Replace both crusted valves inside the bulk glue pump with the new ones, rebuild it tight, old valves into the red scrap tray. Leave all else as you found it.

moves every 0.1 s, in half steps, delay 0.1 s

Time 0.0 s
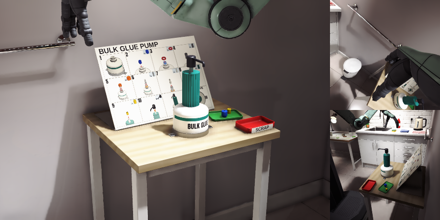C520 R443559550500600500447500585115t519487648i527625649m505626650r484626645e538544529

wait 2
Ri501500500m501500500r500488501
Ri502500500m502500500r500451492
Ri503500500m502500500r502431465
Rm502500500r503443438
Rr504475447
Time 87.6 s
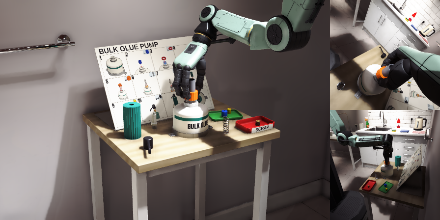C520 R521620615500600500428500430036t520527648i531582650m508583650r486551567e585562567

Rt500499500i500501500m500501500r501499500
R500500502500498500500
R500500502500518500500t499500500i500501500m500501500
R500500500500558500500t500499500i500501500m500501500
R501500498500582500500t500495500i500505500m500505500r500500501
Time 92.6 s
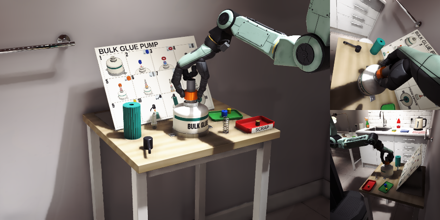C520 R521620615500600500401500512036t519527648i531582650m508583650r486552567e599570543

R500500502500424498500
R500500502500420498500
R500500502498414499500
R500498502498422500500
R500498502498454500500
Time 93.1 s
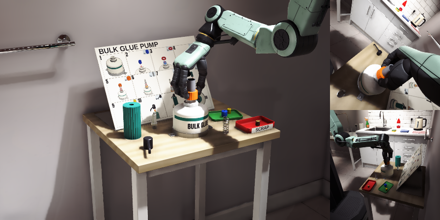C520 R521619615500600501420500440036t519527648i531582650m508583650r486552567e588565562

hold
hold
Rt499513498i499493499m501493498
R499500502500498498500t499506499i500497499m500497499
R499500502500496498500t501500500i500500499m499500500
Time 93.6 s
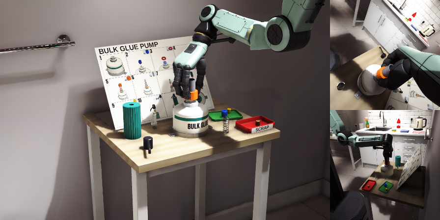C520 R521619615500600500428500430036t519527649i531582650m508583650r486552567e585562567

R500500502500502500500t500499500i500501500m499500500
R500500500500538500500m500501500
R500500500500574500500t499499500i500501500
R502500500500586502500t500498500i500501500m500502500
R502500500500584502500t500495500i499506500m500506500r500499502
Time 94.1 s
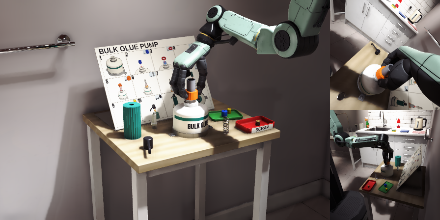C520 R521619616501600500408501460041t519525649i531585650m508585650r486552567e589565561

R501500498500580500500i499506500r500498506
R500500498500574500500t500498500i500504500r500499506
R500500500502568501500r500499507
R500500500502564501500t500501500m501500500r501499506
R500500498500560500500r501498505
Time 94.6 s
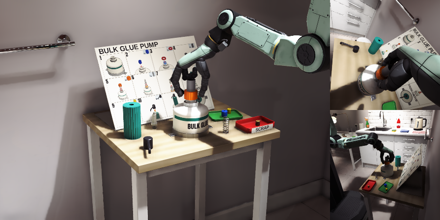C520 R521619616500600500405500530050t519521649i531590650m508590650r486550575e599570542

R500500498500556500500
R500502500502554500500
R500502500502554500500r500500501
R500500498502554500500
R500500500502552500500
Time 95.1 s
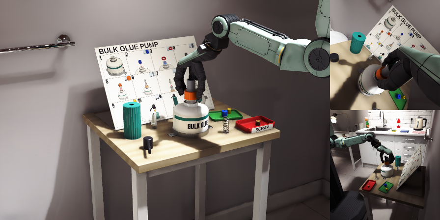C520 R521619615500600500434500575049t519522649i531590650m508590650r487548580e604571535

R500500500500552500500
R498500500500554500500
R498500500500558500500
R500500498500558500500
R500500498500562498500
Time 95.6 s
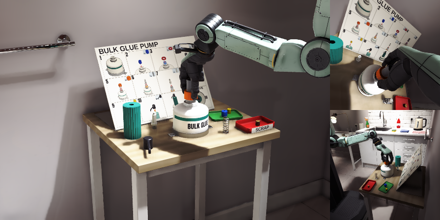C520 R521619615500600500482500598049t519522649i531590650m509590650r487548580e601571535

R498500500500568498500
R498500500500572500500i500499500m500499500
R500500500498578500500t500504500i500496500m500495500
R500500500498584499500t500505500i500495500m500494500
R500500500498572499500t500505500i500495500m500494500
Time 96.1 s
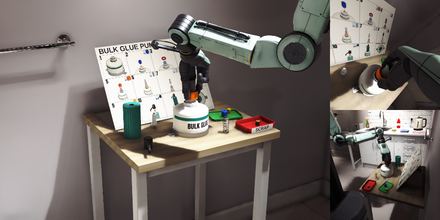C520 R521619615499600500542500591047t519523649i531589650m508589650r487548580e587569543

R498500500498536499500t500504500i500494500m500494500
Rt501499500i500494500m500499500
Rt501501500i500499500m500498499
R500502498500484500500t501508499i499498499m499495498r500500499
R500502498500450500500t501515497i499495498m499493497r500500496
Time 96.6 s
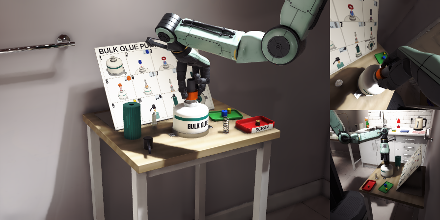C520 R521619616500600500568500573039t519525649i531583650m508584650r487548580e578566548

R500500500500424500500t501517496i499492498m500492497
R500500500500418500500m500492498r500500496
R502500500500422500500t500515497r500500497
R500500500500428502500r500500497
R500500500500436502500r500500497
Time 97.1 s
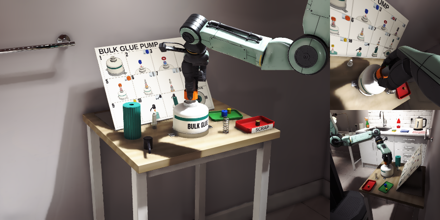C520 R521619615501600500512500599037t520527648i531583650m508583650r487548574e593570539

R502500500500440502500r500501497
R500500500500442502500r500501497
R500500500500444502500
R502500500500446500500r500501498
R500500500500446500500
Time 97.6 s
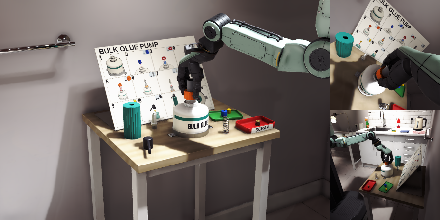C520 R521619615500600500455500589037t520527649i531583650m508583650r487549570e603571534

R500500500498446500500t499515497r499501498
R502500500498446500500
R500500500500446500500
R500500500500448500500r500501500
R502500500498444500500
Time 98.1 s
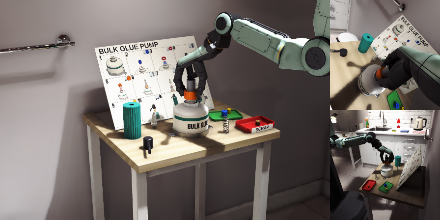C520 R521619615500600500414500550037t519527649i531583650m508583650r486551568e602571536

R500500502498440500500
R500500502500438500500
R500500502500432500500
R500500502500426498500
R500500500500422498500
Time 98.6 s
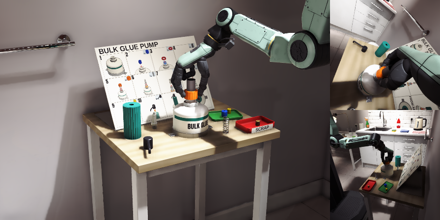C520 R521619615500600500400500491036t519527649i531583650m508583650r486551568e596569548

R500500502500416498500
R500500502498412499500
R500500502498438499500
R500498500500474498500
R500498500
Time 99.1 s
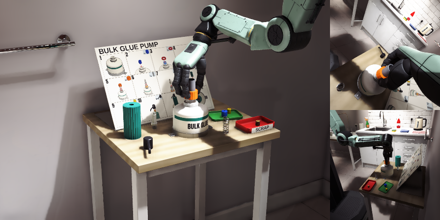C520 R521619615499600500428499431037t519527649i531583650m508583650r486551568e585562567

hold
Rt500514497i499493499m500493498
R500500500500500500500t500506499i500497499m500497499
R500500500500498500500t500499500i500500499m499500500
Ri500501500m500501500
R500500500500498500500
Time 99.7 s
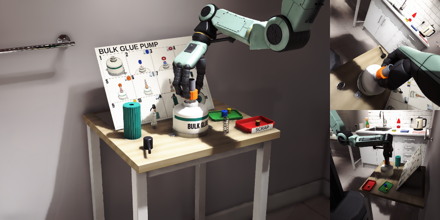C520 R521619615500600500429500430038t519526649i531583650m508583650r486551568e584562567

R500500500500526500500t500499500i500501500m500501500
R500500500500564500500t500498500i500502500m500502500
R502500500500584500500t500495500i500506500m500506500r500499502
R502500500500586500500t500496500r500498506
R501500498500582500500t500499500r500499506
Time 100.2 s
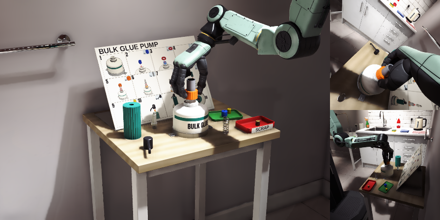C520 R521619616500600500407500463045t519523649i531587650m508587650r486551568e591566558

R500500498502574500500r500499507
R500500500502568501500r500499506
R500500500502566501500
R500500500502562500500r500499502
R500500500500556500500r500500501
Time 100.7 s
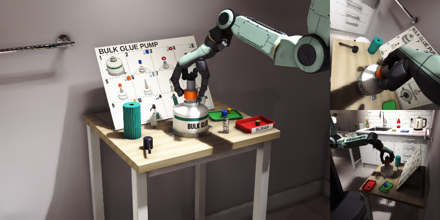C520 R521619615500600499405500533049t519522649i531590650m508590650r486549578e600571541

R500500500500554502500
R500502498502554500500
R500500498502554500500
R500500500502554500500
R500500500500552500500
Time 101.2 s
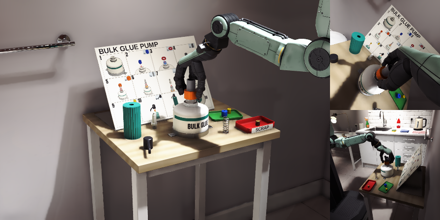C520 R521619615500600500432500573049t519522649i531590650m508590650r486549579e604571534

R498500500500554500500
R498500500500556500500
R500500500500558500500
R500500500500560498500
R500500498500566498500
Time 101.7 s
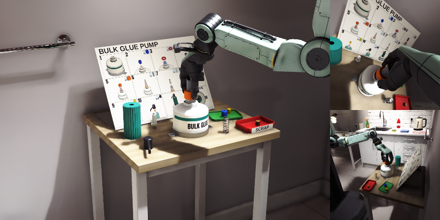C520 R521619616499600500484500599049t519522649i531590650m508590650r486549579e600571536

R498502499500572498500
R498502500498576499500t501503500i500497500m500496499
R498500500498582499500t501505500i500495500m500494499
R500500500500580498500t500505500i500495500
R500498500500548498500t500505500i500495500m500496500
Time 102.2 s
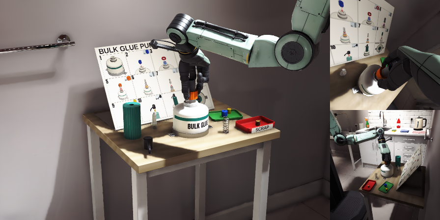C520 R521619615499600500552500585044t519524649i531588650m508587650r486549579e583568544

Rt500499500i500495500m500496500
Ri500495500m500499500
R502500500498490500500t501506499i499498499m500499499
R500502498498460500500t501514498i499497499m500497499r500500497
R498502499500430500500t501513498
